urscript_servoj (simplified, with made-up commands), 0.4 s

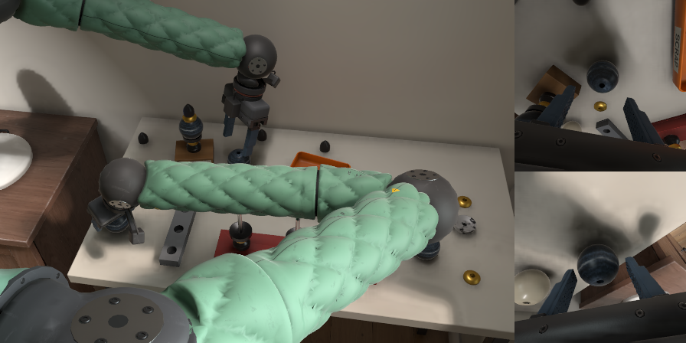R joints 69 33 -97 129 -137 65 45, 538 83 39, 26 43 -86, -85 52 0, 70. L joints 96 7 -115 80 108 -80 28, 776 -116 86, -20 17 -97, -63 -78 0, 70. Torso joints 714. Base. Camera -78 -430 913, 67 21 -71, 28 -96 -2
right: servoj([1.1987, 0.5674, -1.6996, 2.2509, -2.3950, 1.1290, 0.7817])
right: rq_move(93)
left: servoj([1.6778, 0.1150, -2.0157, 1.3904, 1.8910, -1.3948, 0.4927])
left: rq_move(93)
set_torso([0.714])
set_base([0.000, 0.000, 0.0000])

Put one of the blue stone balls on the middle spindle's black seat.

right: servoj([1.1786, 0.5678, -1.7067, 2.2384, -2.4170, 1.1194, 0.7769])
set_base([0.000, 0.000, -0.0001])
